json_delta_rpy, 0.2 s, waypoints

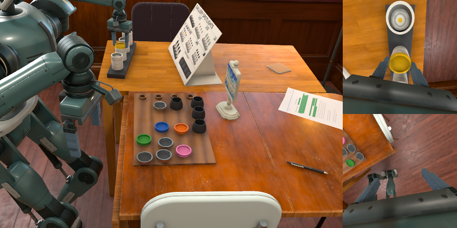R 399 -331 319, 1 0 -100, 0 -100 0, 110. L 165 613 112, 0 1 -100, -100 10 0, 54. Base. Camera 693 -911 838, -13 80 -58, 98 20 5

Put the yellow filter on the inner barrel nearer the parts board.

{"right": {"position": {"x": 0.1, "y": 0.3, "z": 0.0}}, "left": {"grip": 0.61}}
